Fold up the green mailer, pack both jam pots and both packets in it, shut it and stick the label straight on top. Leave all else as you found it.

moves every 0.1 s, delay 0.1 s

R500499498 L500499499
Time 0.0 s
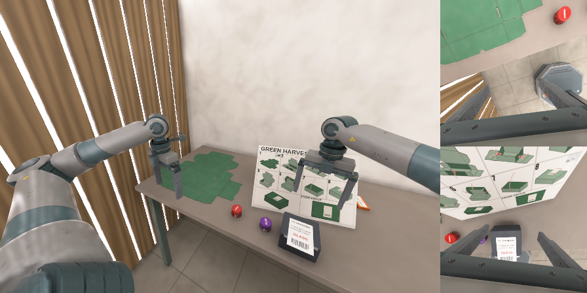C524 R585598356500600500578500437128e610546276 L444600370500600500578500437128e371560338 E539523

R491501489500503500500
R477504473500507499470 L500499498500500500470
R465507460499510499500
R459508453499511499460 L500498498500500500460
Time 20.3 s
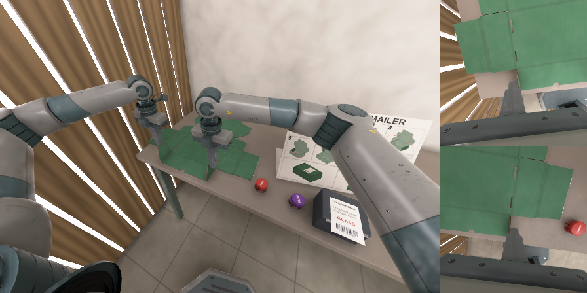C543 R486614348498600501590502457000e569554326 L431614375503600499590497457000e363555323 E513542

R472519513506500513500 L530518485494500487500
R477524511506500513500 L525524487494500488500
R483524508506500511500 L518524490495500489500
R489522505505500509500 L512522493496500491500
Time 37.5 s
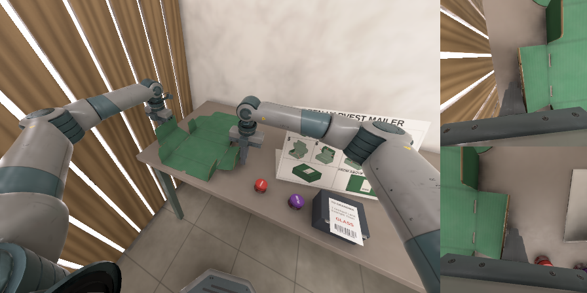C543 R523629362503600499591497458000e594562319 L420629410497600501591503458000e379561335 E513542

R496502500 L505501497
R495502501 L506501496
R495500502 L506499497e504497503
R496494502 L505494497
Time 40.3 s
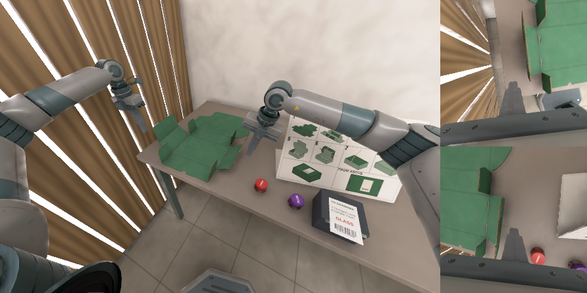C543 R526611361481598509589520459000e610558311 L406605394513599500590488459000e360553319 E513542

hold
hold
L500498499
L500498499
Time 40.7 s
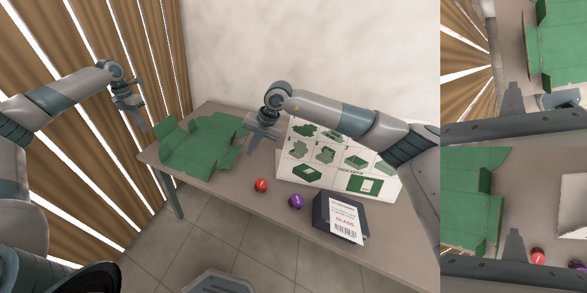C543 R526611361482598509589520459000e610558311 L406605394513599499590487459000e360553319 E513542

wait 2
R502499499 L503498500 B500500501
R506499500 L507498503501501500500 B498501503
R511499501500502500500 L513498507501502500500 B496502506
R516499502 L518498511 B493503510
R521498503500503500500 L524498515500503500500 B491503513
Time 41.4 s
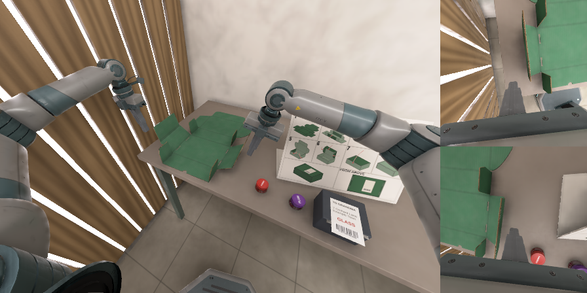C543 R528611361482598509588520458000e611558310 L409605396513599500590488457000e361553320 E513542

R526499504500504500500 L531499519500504500500 B490504516
R531499505501505500500e509502494 L537499522500505500500e534497529 B489504518
R535500506501505500500e520501486 L541499525500505500500 B487505520
R536499505501505501500 L544498526501505500500 B486505521
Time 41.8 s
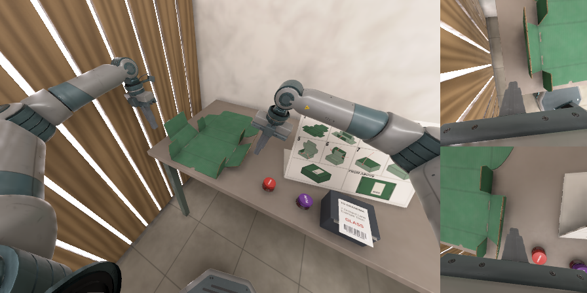C543 R537611363482598509586520454000e616559307 L419606403513599498587487453000e371553329 E513542

R538498504500505501500 L546498525501505500500 B486505522
R539498503500505500500 L548497525501505500500e548495530 B486505522
R539499503500505500500 L548499525501505500500 B486505522
R538500503500505500500 L547499524501505500500 B486505521
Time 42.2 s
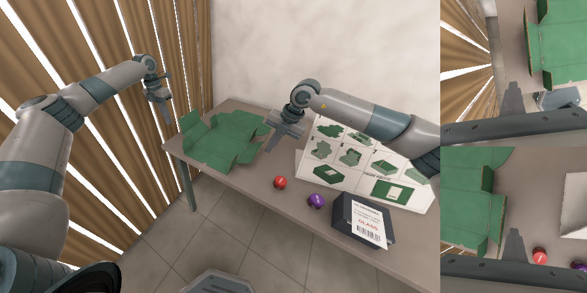C543 R550610365482598511583521449000e624558301 L435605412513599497584487448000e386551340 E513542

R536499502500505500500 L544499521501505500500 B487505520
R533499501500505500500 L541499518500504501500 B488505518
R529499501500504499500 L536499516500504501500 B490504516
R524499500500503499500 L530499513501503500500 B492503513
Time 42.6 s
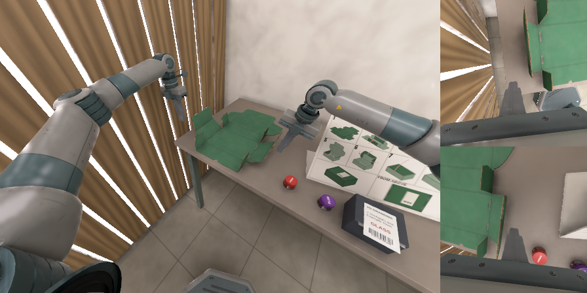C543 R562611366483598512580521444000e630558296 L450605420513599497581487443000e403551347 E513542

R519499500500503500500 L524499510501503500500 B494502510
R513499500 L517499506 B496502506
R508499499 B498501503
L504498500
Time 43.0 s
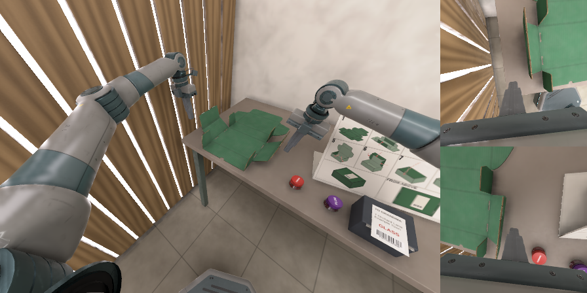C543 R569611367483598512578521441000e633558293 L458605424513599496579488440000e412550350 E513542

hold
hold
hold
hold
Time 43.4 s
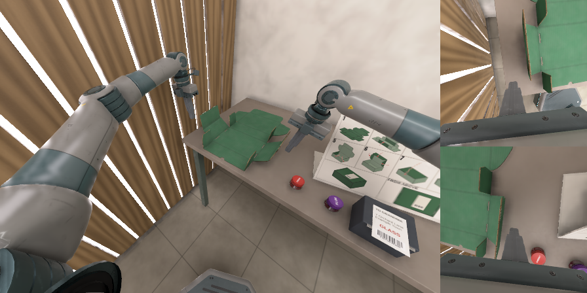C543 R569611367483598512578521441000e633558293 L459605424513599497579488440000e412550350 E513542

R502485499 L501495484502500500500
R505471500 L502492469504500500500
R507460501 L502490456505499500500
R505457507499506500500 L511491447506499499500
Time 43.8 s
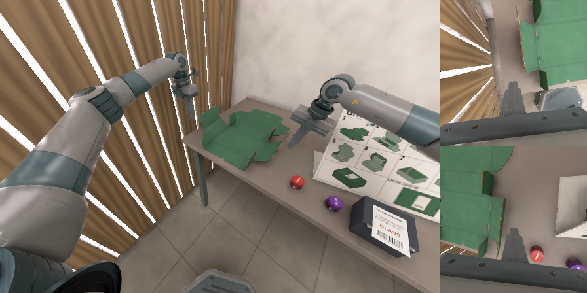C543 R570603367483598512578521441000e633554292 L459603416512599501580491440000e401551347 E513542

R503458517498515500510 L524494440507499499500
R500466527496528499508 L536496435508500499500e474504488
R497477534494540499524 L540497433508500499500e483502492
R494487538493547498500 L542498432508500498500e494501497
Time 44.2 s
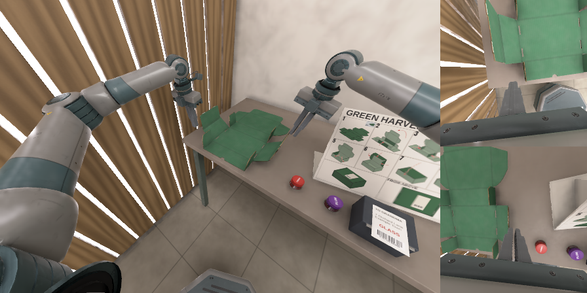C543 R571592375487598512558517421006e626546299 L469602395513599511580497440000e390553343 E513542

R492493541493550498539 L543500433507500498500e502503501
R491498542494550498500 L547504436508500497500e511504506
R492503541494550498520 L551509440508500495500e519506509
R493513540495548498500 L554514445509500494500e527511511
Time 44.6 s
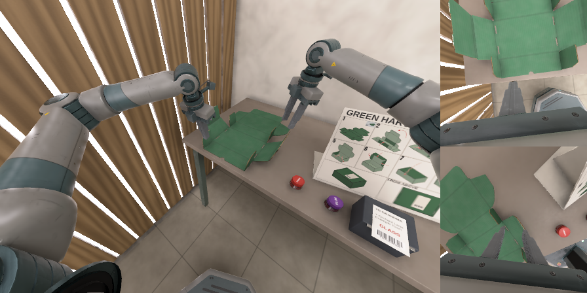C543 R568590390495600507503508400065e610541311 L485603373516596522580501440000e393553344 E513542

R493524540495545498519 L555518450509500493500
R494537538495541498500 L557520453509501492500
R496550533496538498515 L558522453509501492500
R497554523497529499500 L555525457509501492500
